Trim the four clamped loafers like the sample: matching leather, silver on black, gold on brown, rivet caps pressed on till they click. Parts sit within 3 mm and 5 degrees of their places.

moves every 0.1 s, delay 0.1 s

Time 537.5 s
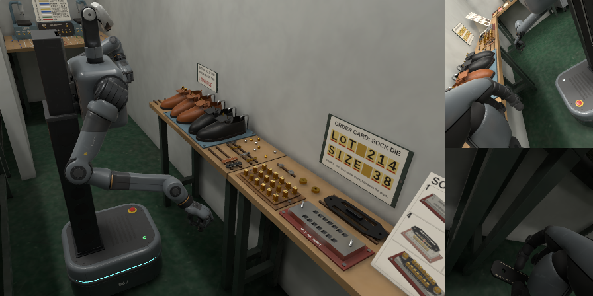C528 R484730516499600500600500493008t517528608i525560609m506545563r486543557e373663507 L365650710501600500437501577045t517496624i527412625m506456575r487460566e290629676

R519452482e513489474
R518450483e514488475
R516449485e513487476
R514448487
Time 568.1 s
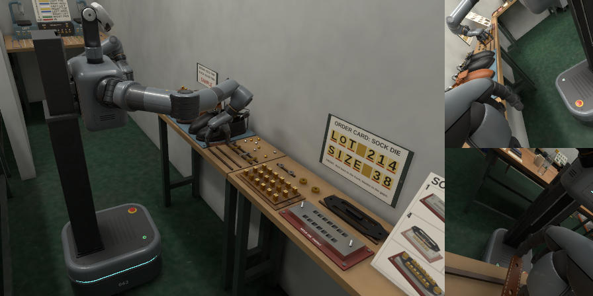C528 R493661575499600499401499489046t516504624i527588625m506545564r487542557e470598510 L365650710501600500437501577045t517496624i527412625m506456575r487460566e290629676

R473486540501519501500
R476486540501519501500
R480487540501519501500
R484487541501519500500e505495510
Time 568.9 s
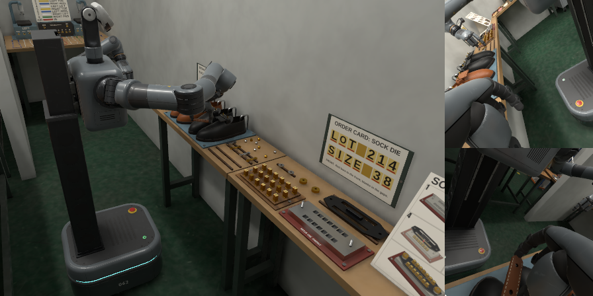C528 R477650610499600500410499543046t516504624i527588625m506545564r487542557e474596519 L365650710501600500437501577045t517496624i527412625m506456575r487460566e290629676

R499488544501520500500e507495520
R502489545501519500500
R504489547501519500500
R506489548501519500500
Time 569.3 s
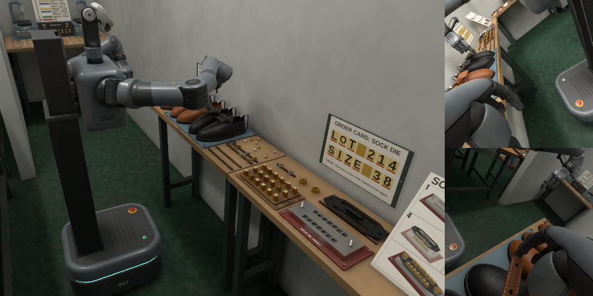C528 R477645627499600500423499564046t516504624i527588625m506545564r487542557e476595526 L365650710501600500437501577045t517496624i527412625m506456575r487460566e290629676

R507488549501519499500
R508488550501519499500e504491533
R507488550501518499500e502489534
R507490546501516499500
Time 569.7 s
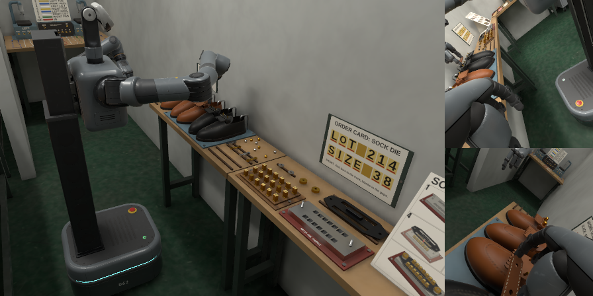C528 R479640648499600501444499583046t516504624i527588625m506545564r487542557e478593540 L365650710501600500437500577045t517496624i527412625m506456575r487460566e290629676

R506494540501513499500t504517500r500501499
R505502528501510499500
R503510515501507499500
R502511505501504499500
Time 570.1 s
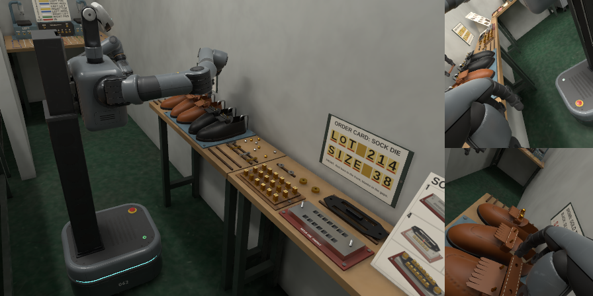C528 R481640663499600501460499592046t517504624i527588625m506545564r486543556e478591553 L365650710501600500437501577045t517496624i527412625m506456575r487460566e290629676

R501506501501502499500
hold
hold
R494503499500499499500
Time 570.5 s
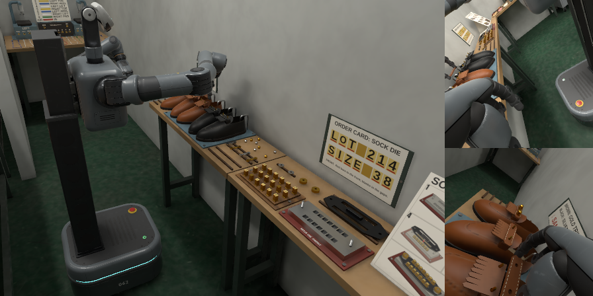C528 R481642663500600502462498592046t518504624i527588625m506545564r486543556e478592553 L365650710501600500437501577045t517496624i527412625m506456575r487460566e290629676

R490506499500497499500t501518500
R491509499
R494509500
R498506500500499500500
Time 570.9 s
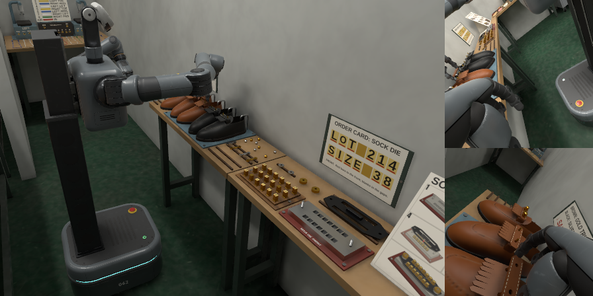C528 R478645663501600502459499591046t516504624i527588625m506545564r486543556e478593552 L365650710501600500437501577045t517496624i527412625m506456575r487460566e290629676

hold
R500500499
hold
R500500500
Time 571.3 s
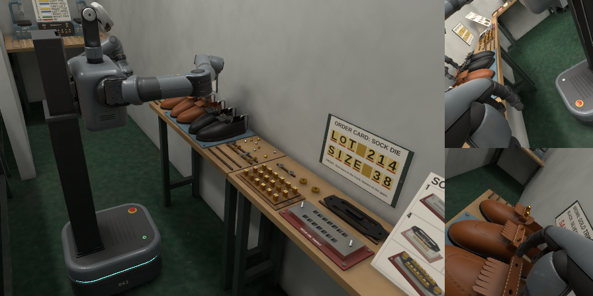C528 R478645663501600502459499591046t516504624i527588625m506545564r486543556e478593552 L365650710501600500437501577045t517496624i527412625m506456575r487460566e290629676

R500502500
R500504500e500498501
R500505500
R500504500
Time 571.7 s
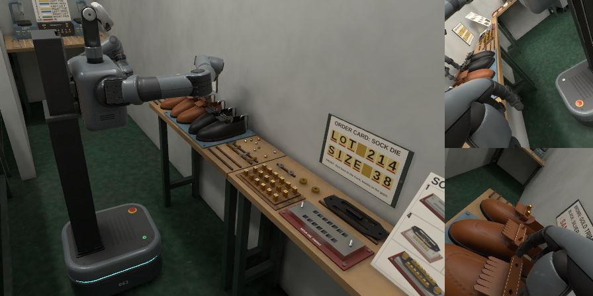C528 R478647663501600502459499591046t516504624i527588625m506545564r486543556e478593552 L365650710501600500437501577045t517496624i527412625m506456575r487460566e290629676

R500505499
R500505500
R500505500
R500505500
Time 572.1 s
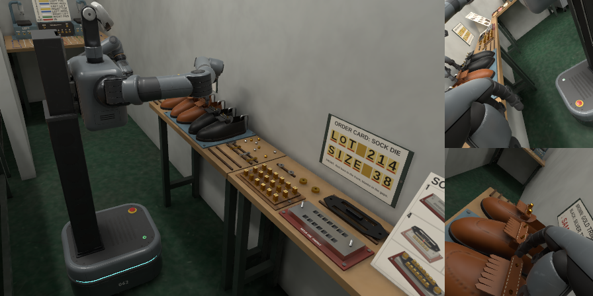C528 R477649663501600502459499591046t516504624i527588625m506545564r486543556e478594552 L365650710501600500437501577045t517496624i527412625m506456575r487460566e290629676

R500505500
R500504500
R500503499
hold
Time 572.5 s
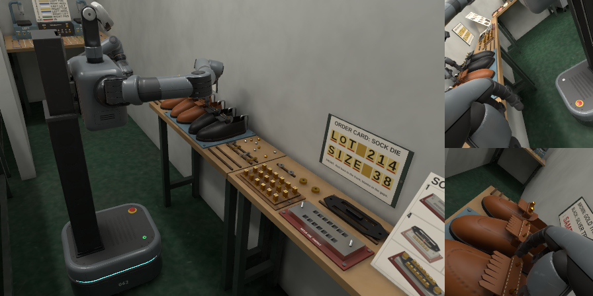C528 R478651663501600502459499591046t516504624i527588625m506545564r486543556e479595553 L365650710501600500437501577045t517496624i527412625m506456575r487460566e290629676

hold
R500500500
Rt502513500i499488500
Rt501504500i500496500
Rt500499500i500501500
Rt500499500i500501500
Rt500498500i500502500
Rt500498500i500502500
Rt500494500i500506500m500500502r500499502
Rm500500506r500499505
Rt501497500r500499505
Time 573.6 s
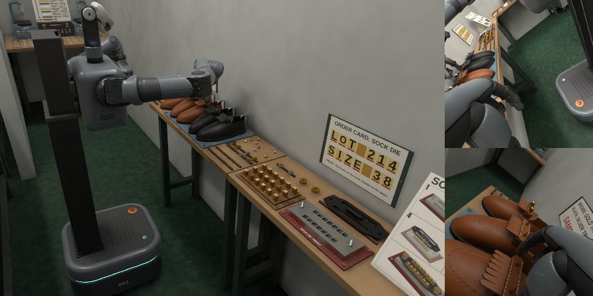C528 R478651663501600502459499591055t516498624i528594625m506544565r486543557e479595552 L365650710501600500437501577045t517496624i527412625m506456575r487460566e290629676

Rm500500506r500499505
Rt501500500m500500505r500499505
Rm500499505r500499505
hold
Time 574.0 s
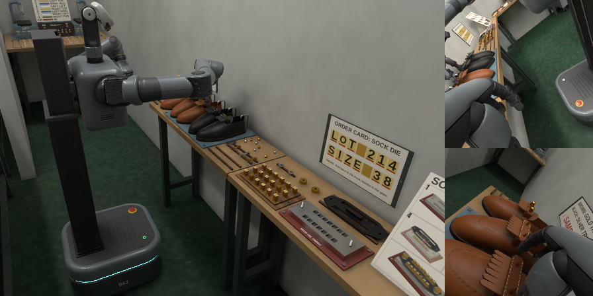C528 R478651663501600502459499591057t517497624i528596625m506544572r487541563e479595552 L365650710501600500437501577045t517496624i527412625m506456575r487460566e290629676

hold
R500499500
R500493500
R500486500
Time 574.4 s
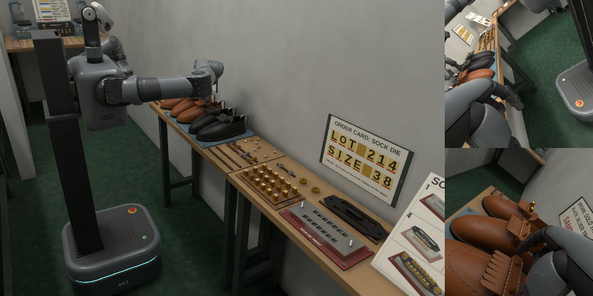C528 R478650663501600502459499591057t517496624i528596625m506543575r487541566e479594552 L365650710501600500437501577045t517496624i527412625m506456575r487460566e290629676

R500482500
R500483500
R500489500
hold
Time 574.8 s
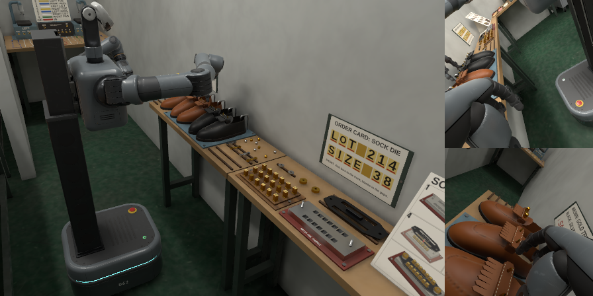C528 R478643663501600502459499591057t517496624i528596625m506543575r487541566e478592552 L365650710501600500437501577045t517496624i527412625m506456575r487460566e290629676

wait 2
Ri500501500
Rt500497500i500503500
Rt500494499i501506499
Rt500492499i501507499
Rt500494499
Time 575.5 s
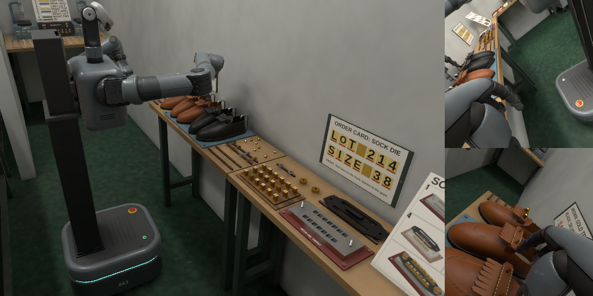C528 R478643663501600502459499591065t517491623i529602624m506543575r487541566e478592552 L365650710501600500437501577045t517496624i527412625m506456575r487460566e290629676

Rt500496499i500503499
Ri500501500
hold
hold
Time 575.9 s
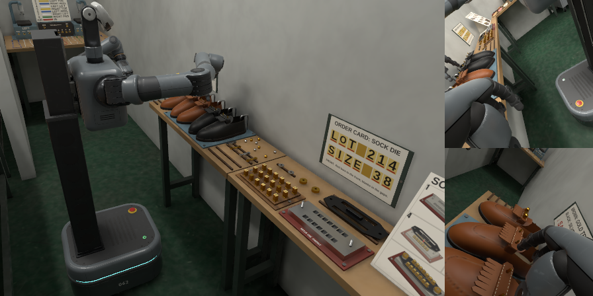C528 R478643663501600502459499591071t517487622i529606624m506543575r487541566e478592552 L365650710501600500437501577045t517496624i527412625m506456575r487460566e290629676

hold
hold
R505500494t500509502i499495502
R511501487500501500500t500514502i499489501e500498488
R518502479500502500500t500514501i499489501e500498482
